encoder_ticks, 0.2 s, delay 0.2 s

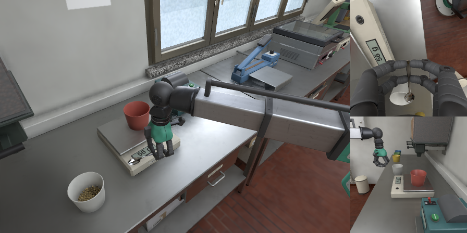R joints -74 142 155 3 -87 -139, 250 763 1032, -4 6 -100, -84 -54 0, 4, tips 18 -10 130, 18 10 130, -18 9 131, -18 -9 131. Torso joints 947. Camera -253 677 1618, 77 5 -63, 7 -100 2
1202,142,155,2082,1056,471,4,18,-10,130,18,10,130,-18,9,131,-18,-9,131,947

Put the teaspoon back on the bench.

1201,142,155,2081,1055,472,0,18,-6,129,18,-1,123,-18,1,127,-18,3,122,904
